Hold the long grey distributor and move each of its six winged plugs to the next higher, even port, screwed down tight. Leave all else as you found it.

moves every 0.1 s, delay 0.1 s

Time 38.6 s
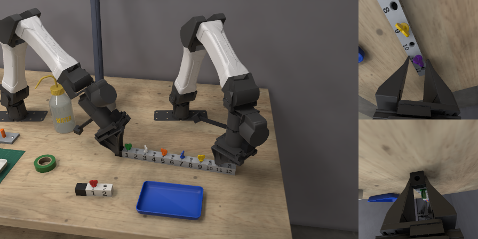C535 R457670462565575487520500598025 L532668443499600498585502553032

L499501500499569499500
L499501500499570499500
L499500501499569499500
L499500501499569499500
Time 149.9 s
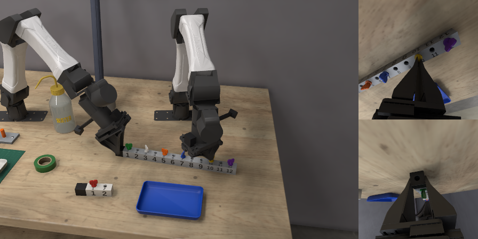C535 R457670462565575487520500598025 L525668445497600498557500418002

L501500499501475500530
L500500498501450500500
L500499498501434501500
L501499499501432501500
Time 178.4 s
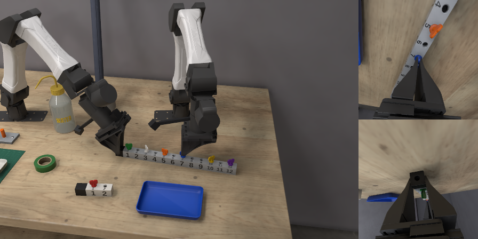C535 R457670462565575487520500598025 L504668449497600498504502600014

L501500499498566499500
L500500499498569499500
L500501500498570499500
L499501500498570499500
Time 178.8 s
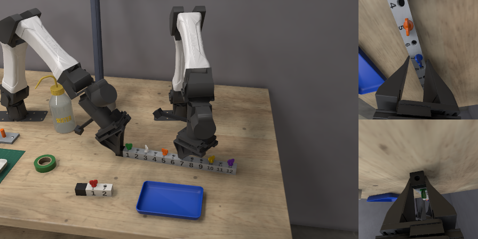C535 R457670462565575487520500598025 L504668449497600498579503561032

L499501500499569499500
L499501500499569499500
L499500501498569499500
L500500501498569499500
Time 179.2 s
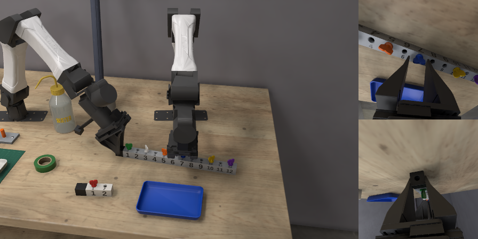C535 R457670462565575487520500598025 L503668449497600499597503476032

L500500501498569499500
L500500501498569499500
L500500501498569499500
L501500501498566499500
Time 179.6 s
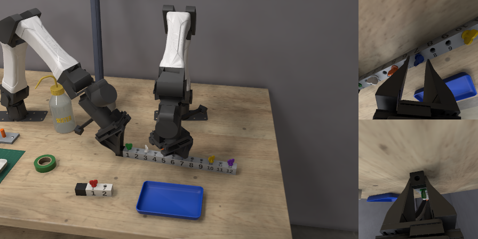C535 R457670462565575487520500598025 L503668450497600499552501415032

L501500500499544500500
L501500500500520500500
hold
L500500500500501500500
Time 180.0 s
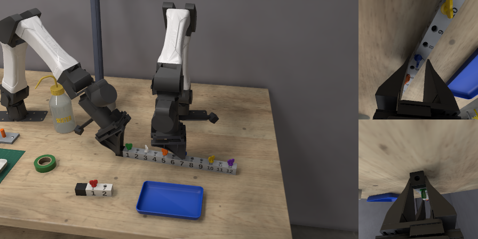C535 R457670462565575487520500598025 L503668450497600500504500400032

L500500500500500500468
L500499500500498500500
L500499500500493500500
L500500499500473500500
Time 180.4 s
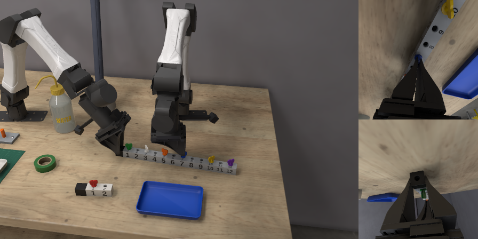C535 R457670462565575487520500598025 L503668450497600500507500400003

L499500499501451500500
L499500499502436500500
L499500499502431501500
L499500499502431501500
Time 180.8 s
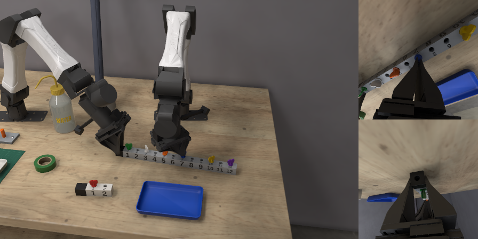C535 R457670462565575487520500598025 L503668450497600500571502429002

L500500499502431501500
L501500498502431500500
L501500498502432500500
L501500499501431501500
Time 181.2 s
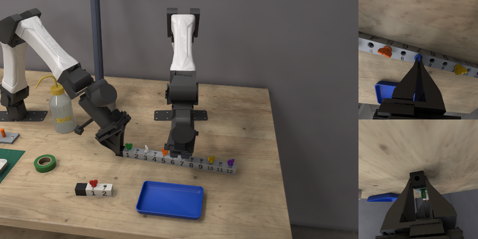C535 R457670462565575487520500598025 L504668449497600500600503499002

L502500499501431501500
L502500500502431501500
L501500500502432500500
L501500500502432500500
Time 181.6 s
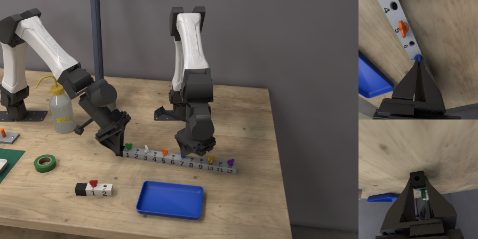C535 R457670462565575487520500598025 L504667449497600499554503584002

L500500501502436501500
L500500501501456501500
hold
L500501501500495500500
